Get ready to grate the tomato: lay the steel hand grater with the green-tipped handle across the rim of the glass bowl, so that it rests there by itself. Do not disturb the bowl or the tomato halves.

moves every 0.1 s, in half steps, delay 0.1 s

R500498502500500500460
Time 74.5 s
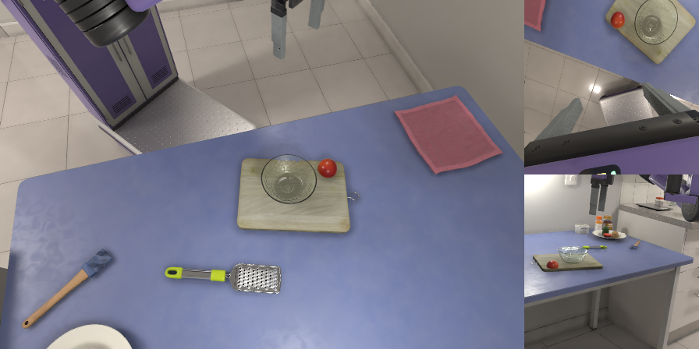C563 R520605387504600500434503425110e443563355

R498500492498502498460e488494502
R496504480496504496460e472478508
R496508470492508492460e462478510
R496508464488512488478e458494506
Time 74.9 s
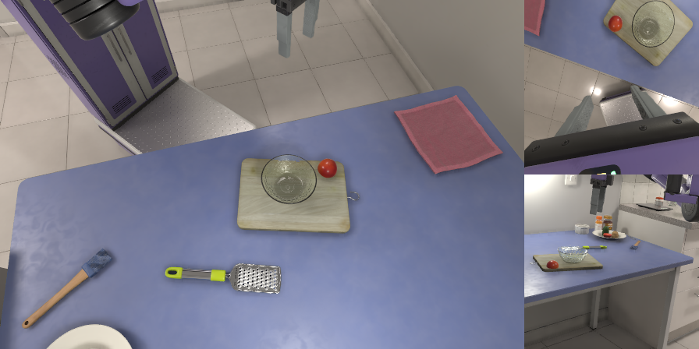C563 R520606383506600498432502427070e440561355

R496508462484516484500e458500506
R496508462480520482500e458502506
R496506462478522482500
R496506462476522484500
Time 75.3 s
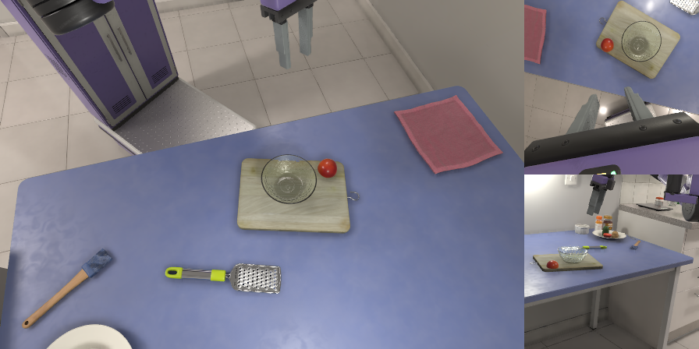C563 R519609375517597483423502436048e431560357

R496508462476520486500
R496506462476520486500
R494504462474522486500
R494506462474522488500
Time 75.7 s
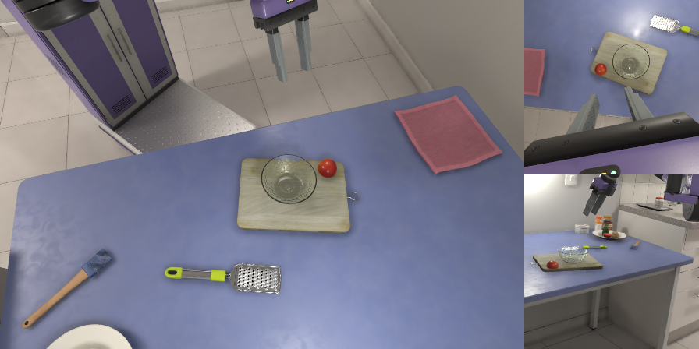C563 R518611366523590463414501449048e425560358

R494504462474520488500
R492504464476518490500e506486506
R492504468478516492500
R494504468482514494500
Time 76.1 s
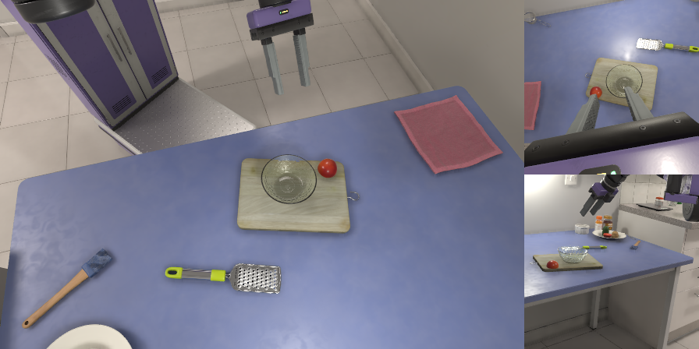C563 R517612357523579443407500463048e424558359

R494504470488510496500
R494504476492506498500
R494504484
hold
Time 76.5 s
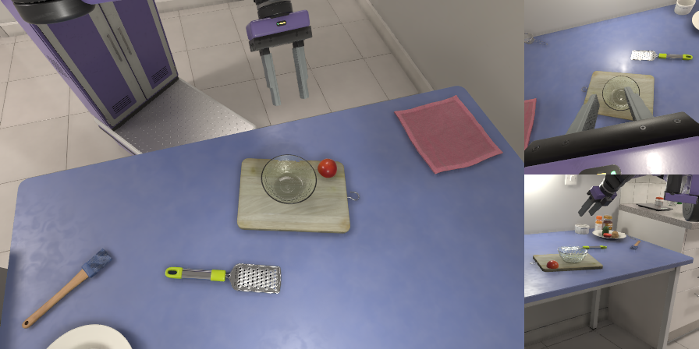C563 R516614351521573435405500469048e425558359

hold
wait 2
R500496502
R500494502
hold
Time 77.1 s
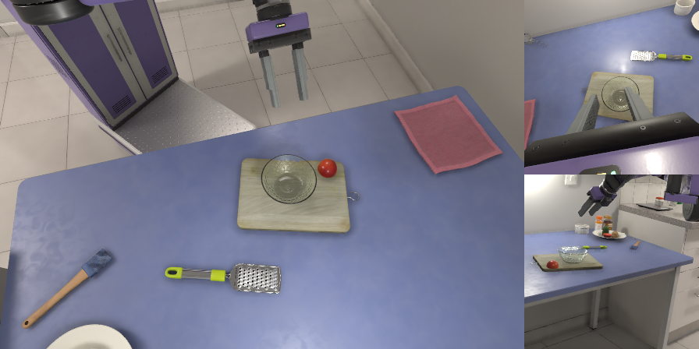C563 R516614351521573435405500469048e424559359

hold
R500500500
R496510494496498498500
R490524486494496498500
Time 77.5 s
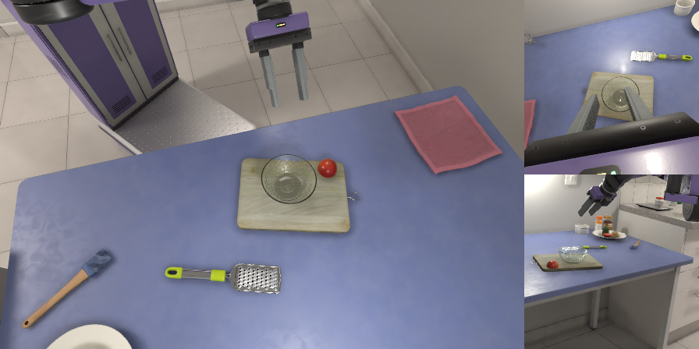C563 R516614350522573435405500469048e424558359

R480540472490494496500
R472554460486492494500
R464560450484486494500
R458562444484482496500
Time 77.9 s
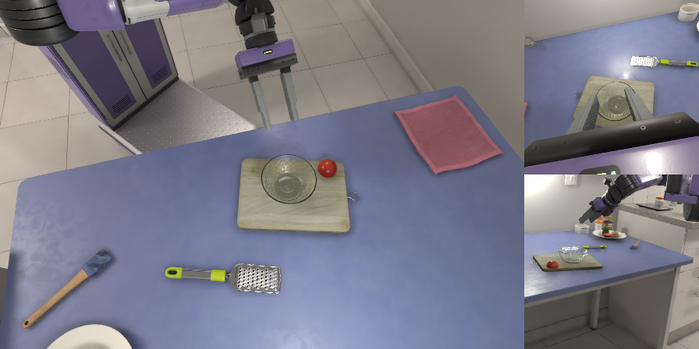C563 R511625343528566430407500464048e415567359

R457560440486480496500
R455558436488478496500
R453552434490476496500
R451548432492472496500
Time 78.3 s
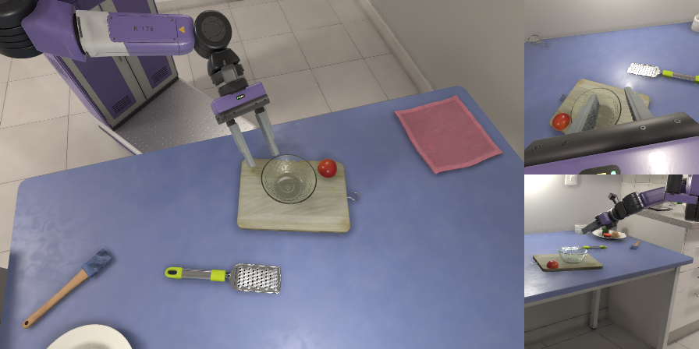C563 R501639329541558430414499449048e393580369

R449542430492470496500
R447538428494468498500
R447532428496466498500
R445526428498466498500
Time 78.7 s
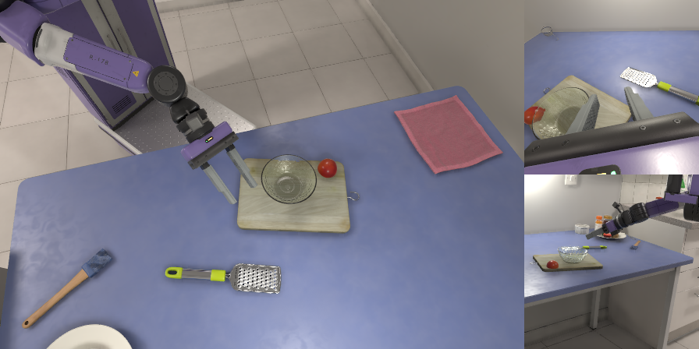C563 R490649313557554438428497431048e377582382

R447520430500464500500
R451514434502464502500
R455510438502464504500
R456506442502466504500
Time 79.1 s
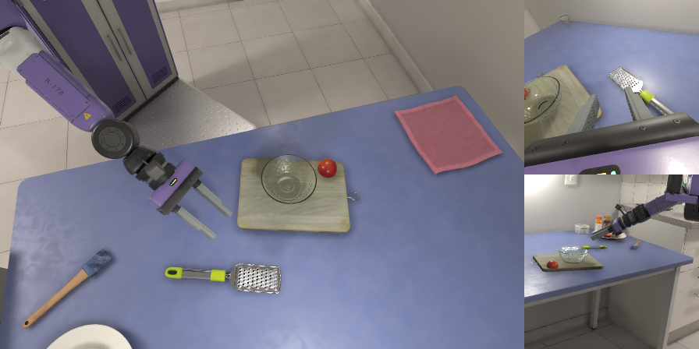C563 R478654297571554456449497414048e380570381

R460504446504466504500
R464502448504466506500e556524450
R468504452504466508500e552548454
R470512458504470508500e552566456
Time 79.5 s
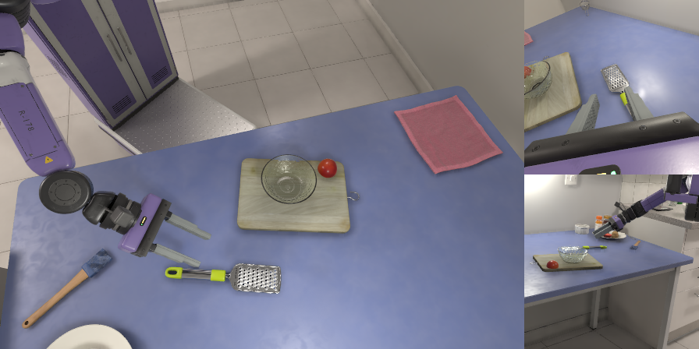C563 R469655285578558478474498403048e393569370

R478518464504476508500e552574462
R488524472502482508500
R496524484502488504500
R502520492500494502500e524546488
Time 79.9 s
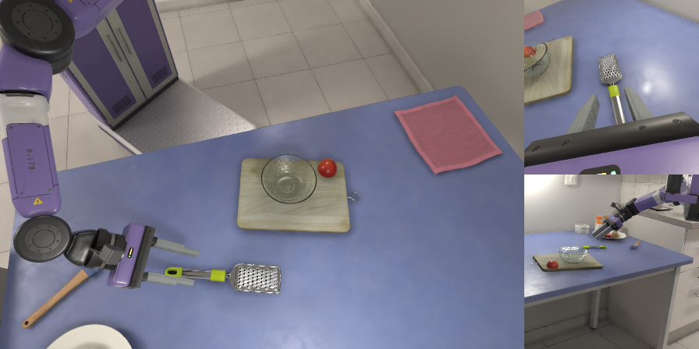C563 R465661277577563494492500400048e405584361

R502510498e504524496
R500500500
hold
hold
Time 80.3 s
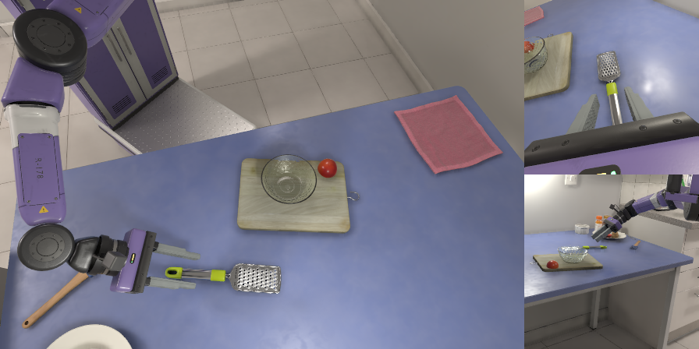C563 R465663277577563495494500400048e408590360

R508506502
R516516502e504522496
R524528502
R526534502
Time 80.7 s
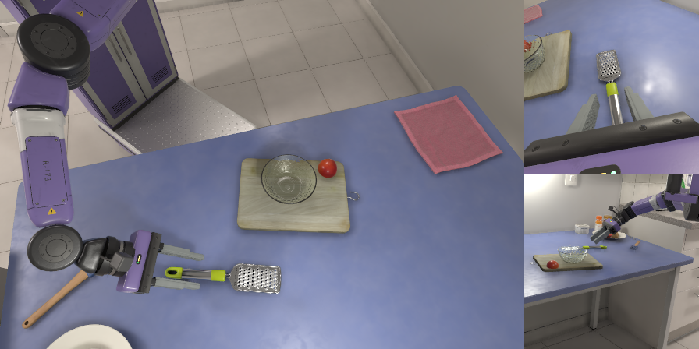C563 R468666277577563495493500400048e409592360

R522528500
R512522500500500500500
R504512500
R504506502
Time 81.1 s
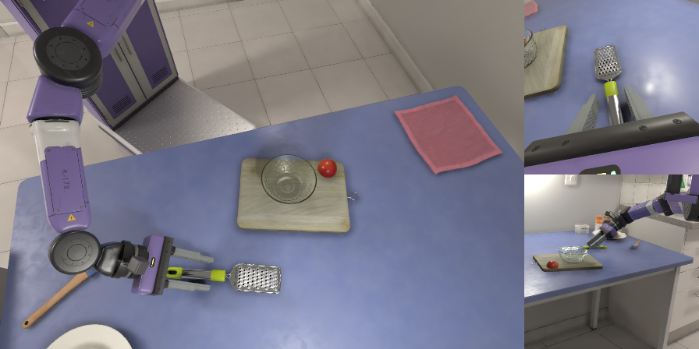C563 R471673277577563495494500400048e412597359

R502500502
hold
hold
R500496502500500500460
R500496502500500500460
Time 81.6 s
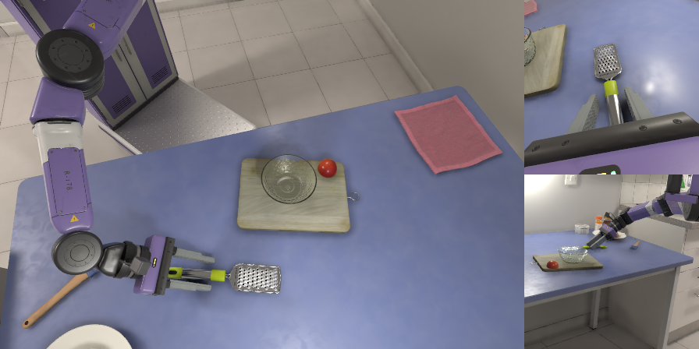C563 R472674277577563495493500400048e413598359

R500496500500500500460
R500498500500500500476
hold
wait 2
Re492514506
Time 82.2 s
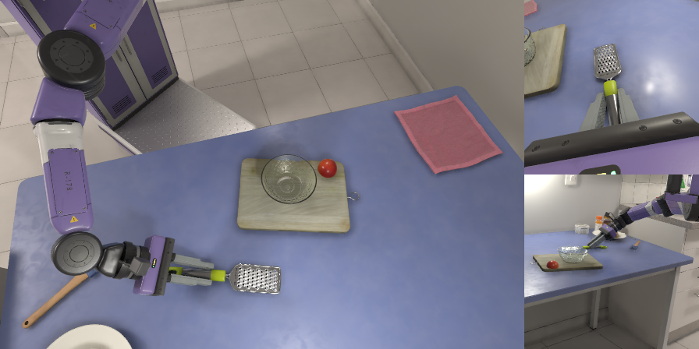C563 R472674276577563495493500400024e413598359

Re488524510
Re490524510
Re492524510
Re494526510
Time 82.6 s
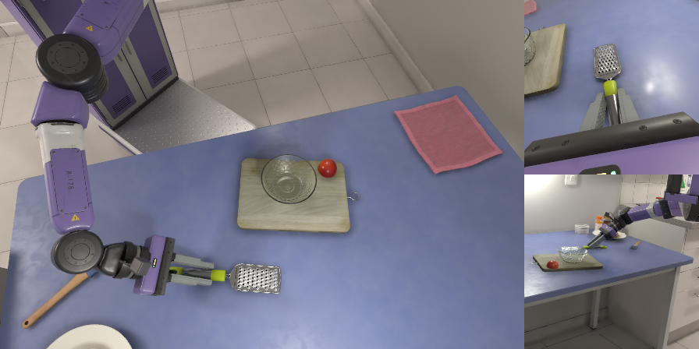C563 R472674276577564495493500400024e411602360

R502498502e496528510
Re498526508
Re500528508
Re502528508
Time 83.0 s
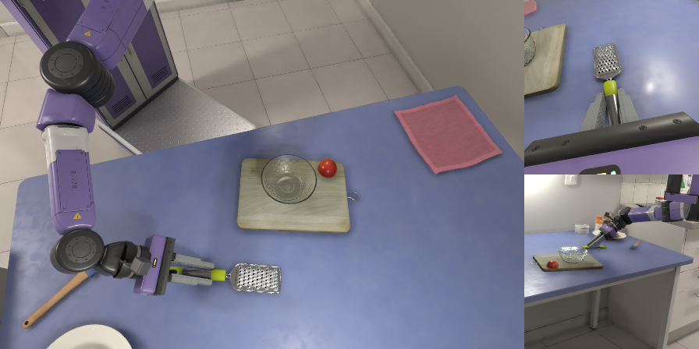C563 R472673277577564495493500400024e410607362

Re502526508
R502486504e496518508
R502472506e486504508
R508452516500502500500
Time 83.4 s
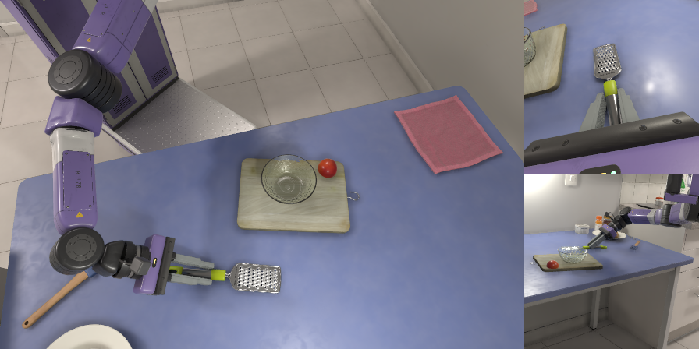C563 R472673277577564495493500400024e410613364

R514436530500504500500
R522436548498508498500
R529446564500512498500
R535452576500512498500
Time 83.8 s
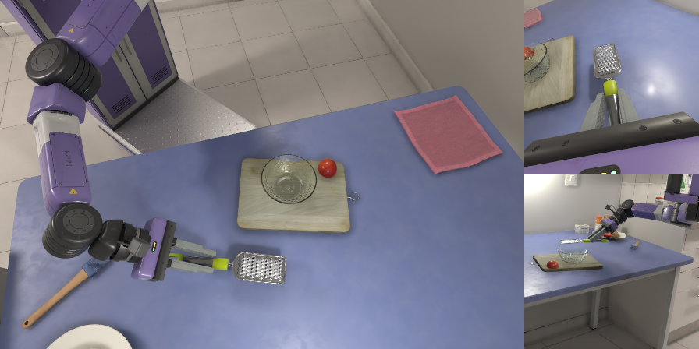C563 R475662283576564492489500401024e397610370

R541458584500510500500
R543466590502510498500
R543474592502510498500
R543480592500510500500
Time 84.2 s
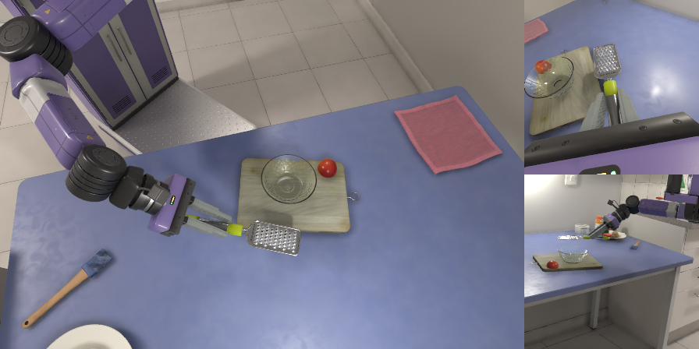C563 R483653301575564484480500402024e381605380

R543484592500510500500
R543486590500508498500
R541492586502508498500
R535496576502506500500
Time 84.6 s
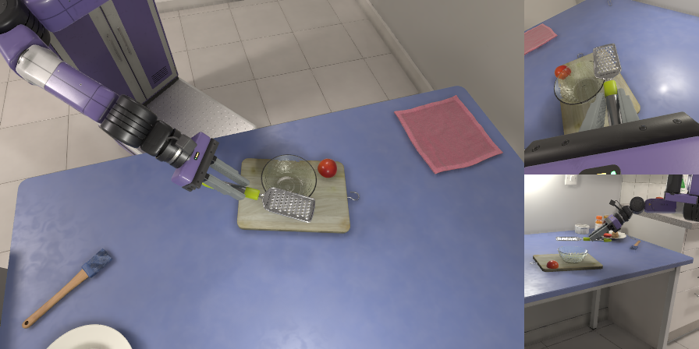C563 R493650321574564478472499404024e374595386

R529498562502504500500
R522500548
R516500534
R510500520
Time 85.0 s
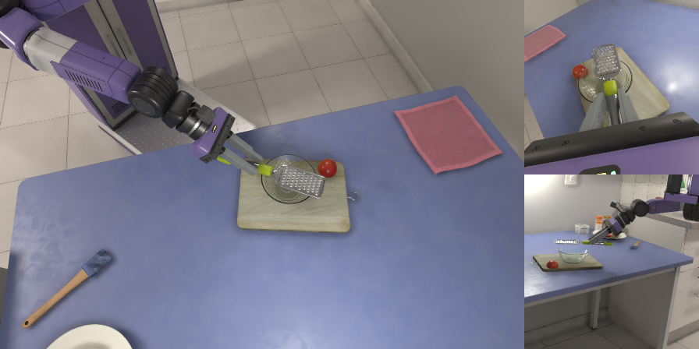C563 R499650335573564475468500405024e373589386

hold
hold
hold
R500508500
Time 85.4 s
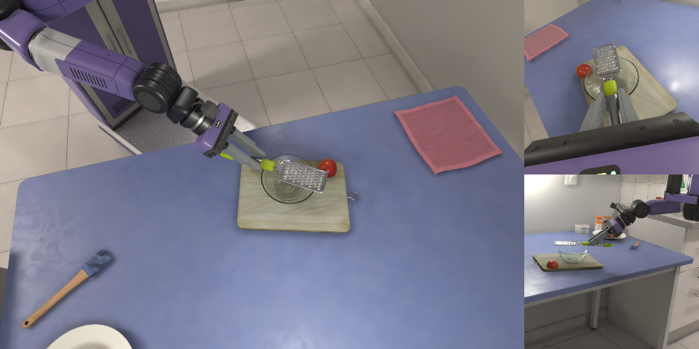C563 R500650337573564476468500405024e373590386

R500518502
R500522502
R500522502
R500516500
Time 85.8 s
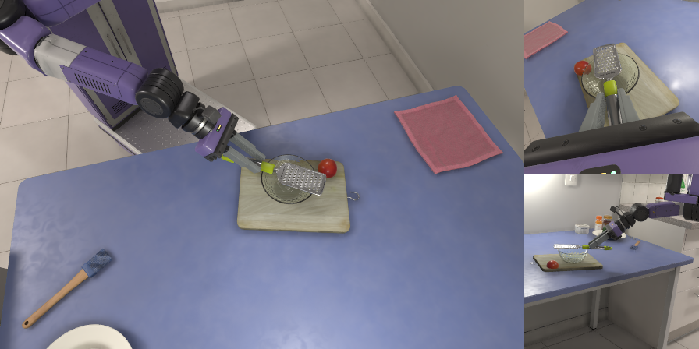C563 R500655337573564476468501405024e374593386

R500508500498500500524
hold
hold
hold
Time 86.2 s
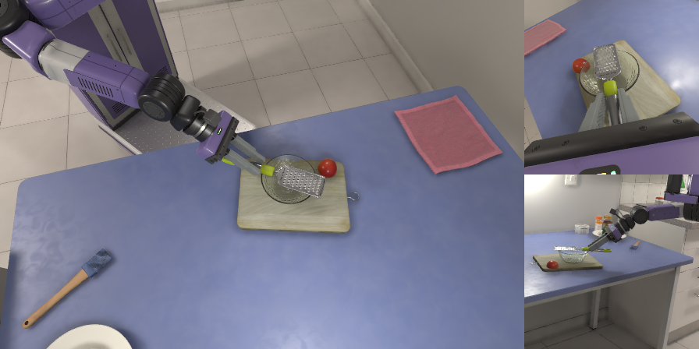C563 R500657337573564475468500405036e374596387

hold
hold
R500494502
R498482502
R494464502
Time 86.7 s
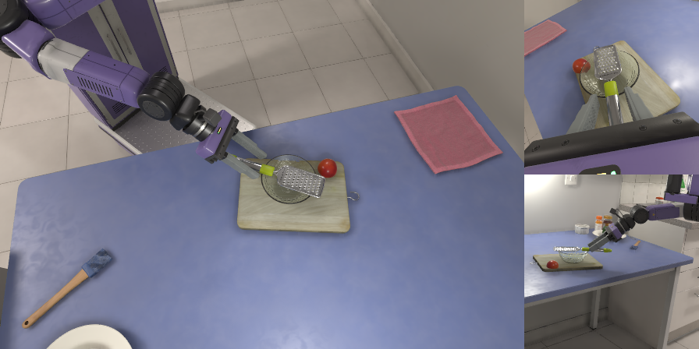C563 R500656337573564475468500405048e374595387

R482444508
R470432512
R464436514
R464446516
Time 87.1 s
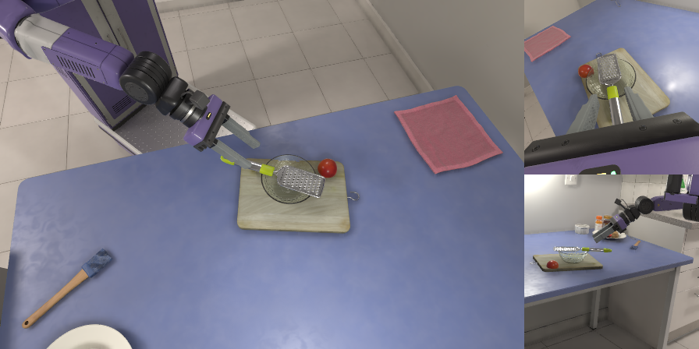C563 R495644339573564475468500405048e370586390

R472462512
R482476508
R490488504
hold
